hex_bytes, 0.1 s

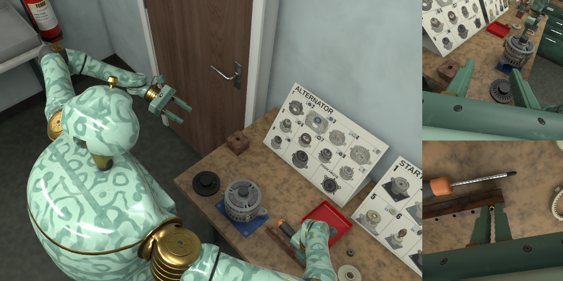R 276 1236 430, 1 100 -1, 65 -1 -76, 8. L -128 1012 889, 83 37 -43, -46 1 -89, 54. Base. Camera 1283, -2 80 60, 100 3 0

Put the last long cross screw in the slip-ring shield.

7FE7FD7AD800800800FFD80080080080080080081D800800800
